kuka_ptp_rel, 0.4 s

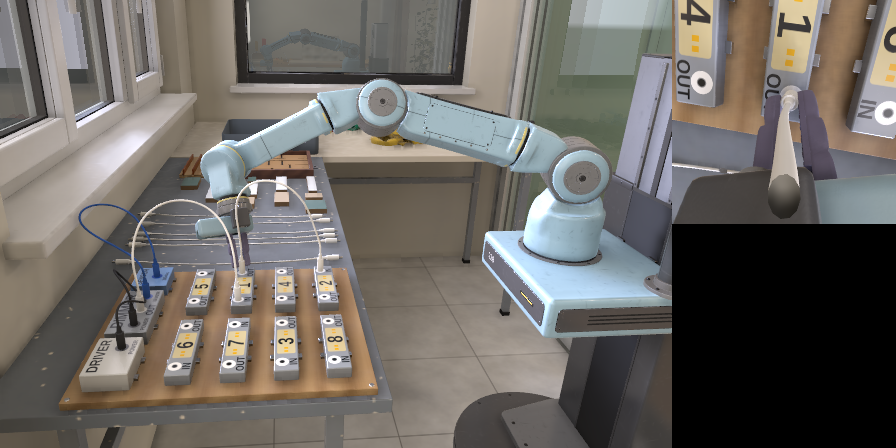R joints 15 70 26 50 -20 88 -140, 720 33 53, -16 50 -85, 94 33 2, 10. Torso joints 468. Camera 641 968 500, -10 -92 -37, -99 10 2

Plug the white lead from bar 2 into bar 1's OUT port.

PTP_REL {A1 -0.05, A2 0.01, A3 -0.08, A4 0.14, A5 0.01, A6 -0.31, A7 0.14}
GRIP(25.5)
